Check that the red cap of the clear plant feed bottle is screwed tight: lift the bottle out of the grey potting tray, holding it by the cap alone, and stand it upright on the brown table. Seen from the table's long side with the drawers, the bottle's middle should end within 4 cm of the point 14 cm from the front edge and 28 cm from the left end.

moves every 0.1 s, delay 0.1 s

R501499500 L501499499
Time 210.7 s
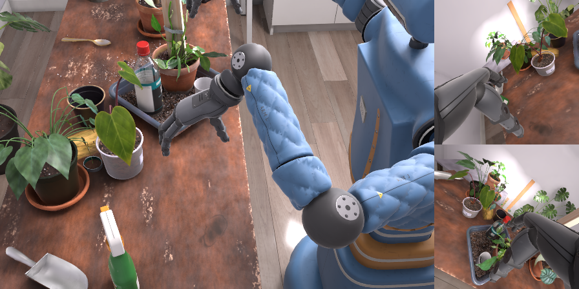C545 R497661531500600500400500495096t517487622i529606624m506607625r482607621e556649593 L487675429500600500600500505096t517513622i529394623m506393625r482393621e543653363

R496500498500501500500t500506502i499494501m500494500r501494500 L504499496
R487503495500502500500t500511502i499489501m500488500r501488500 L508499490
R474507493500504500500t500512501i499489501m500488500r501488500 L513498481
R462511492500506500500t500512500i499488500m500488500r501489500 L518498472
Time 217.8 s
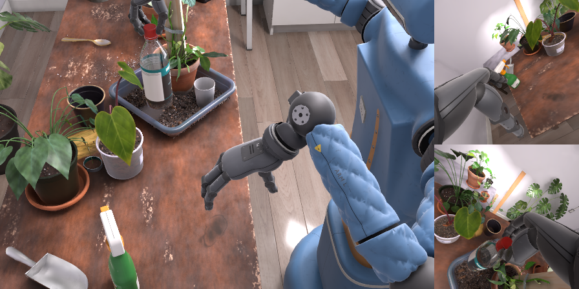C545 R458666516499600500401499516025t517527623i525568625m506568625r486563621e534646565 L509675395500600500600500505096t517513622i529394623m506393625r482393621e572658335

R531497457499495500500
R529499456500495500500
R525499454500495500500
R522499453500495500500
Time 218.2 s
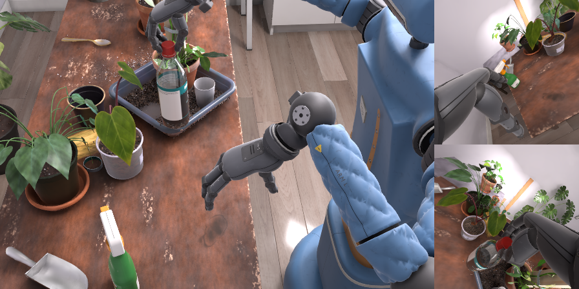C545 R470666496499600500400499508025t517527623i525568625m506568625r486563621e532645559 L509675395500600500600500505096t517513622i529394623m506393625r482393621e572658335

R519500452500495499500
R517501451499495499500e493495463
R514502450499496500500e495496462
R512502450500496501500e496498458
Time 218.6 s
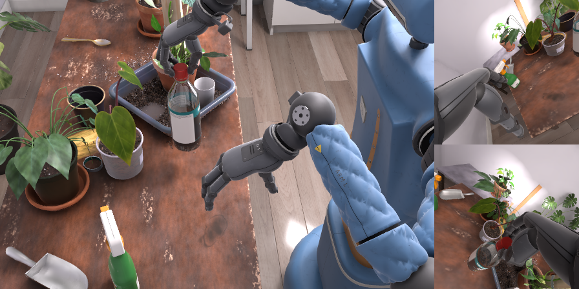C545 R477667477500600501400500502025t517527623i525568625m506568625r486563621e528643545 L509675394500600500600500505096t517513622i529394623m506393625r482393621e572658335

R511504451500497500500e498500457
R511508454499498500500e500501460
R510516461499498500500
R508523471
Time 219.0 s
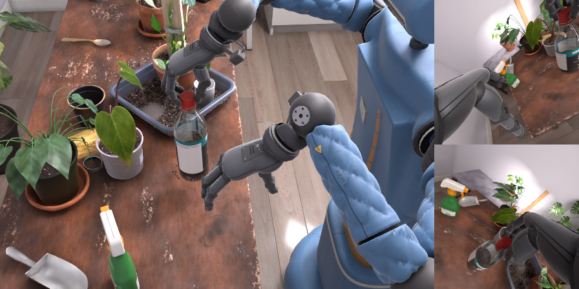C545 R482670452500600500400500496025t517527623i525568625m506568625r486563621e527642527 L509675394500600500600500505096t517513622i529394623m506393625r482393621e572658335

R505526482
R503525491500500501500
R502520496
R502515499
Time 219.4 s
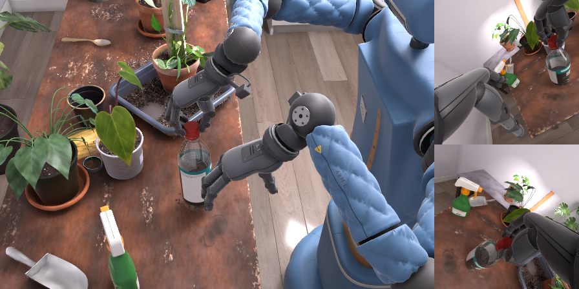C545 R484682442500600500400500495025t517527623i525568625m506568625r486563621e527648520 L509675394500600500600500505096t517513622i529394623m506393625r482393621e572658335

R502510500
R501506501
R501502501
hold
